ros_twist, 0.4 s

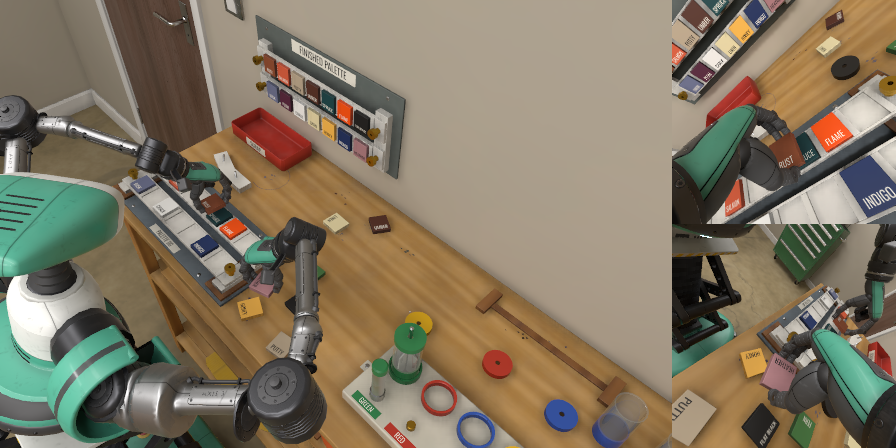R 426 -120 90, 0 0 -100, -31 95 0, 46, tips 15 17 124, 23 78 125, 7 78 125, -10 43 56, -22 41 51. L 484 164 89, 0 -1 -100, -100 6 0, 46, tips 15 -16 124, 24 -76 125, 6 -77 125, -10 -42 56, -22 -42 51. Base. Camera 64 -754 1042, 46 51 -73, 74 -68 -1

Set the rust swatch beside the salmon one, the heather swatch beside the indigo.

right_twist: {linear: {x: -0.021, y: 0.175, z: 0.001}, angular: {x: 0.03, y: 0.00, z: 1.38}}
right_gripper: {position: 0.030}
right_thumb: {thumb_x: 0.000, thumb_y: 0.000, thumb_z: 0.000}
right_index: {index_x: 0.000, index_y: 0.000, index_z: 0.000}
right_middle: {middle_x: 0.000, middle_y: 0.000, middle_z: 0.000}
right_ring: {ring_x: 0.000, ring_y: 0.000, ring_z: 0.000}
right_little: {little_x: 0.000, little_y: 0.000, little_z: 0.000}
left_twist: {linear: {x: 0.006, y: 0.233, z: 0.001}, angular: {x: 0.00, y: 0.02, z: 0.08}}
left_gripper: {position: 0.031}
left_thumb: {thumb_x: 0.000, thumb_y: 0.000, thumb_z: 0.000}
left_index: {index_x: 0.000, index_y: 0.000, index_z: 0.000}
left_middle: {middle_x: 0.000, middle_y: 0.000, middle_z: 0.000}
left_ring: {ring_x: 0.000, ring_y: 0.000, ring_z: 0.000}
left_little: {little_x: 0.000, little_y: 0.000, little_z: 0.000}
cmd_vel: {linear: {x: 0.000, y: 0.000}, angular: {z: 0.000}}
